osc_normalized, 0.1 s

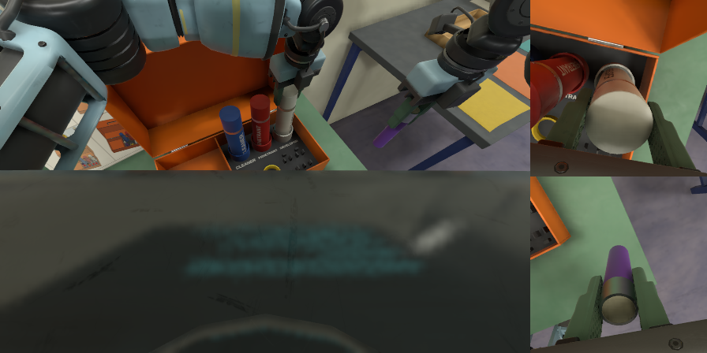R 390 -293 226, 2 0 -100, 27 -96 1, 28. L 518 -59 173, 16 9 -98, 46 -89 0, 51. Base. Head 0 66. Camera 124 0 523, 41 0 -91, 0 -100 0

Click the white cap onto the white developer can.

[0.000, 0.000, 0.000, 0.000, 0.000, 0.000, 0.61, 0.000, 0.000, -0.012, 0.000, 0.000, 0.000, 0.21, 0.000, 0.000, 0.000, 0.000, 0.000]
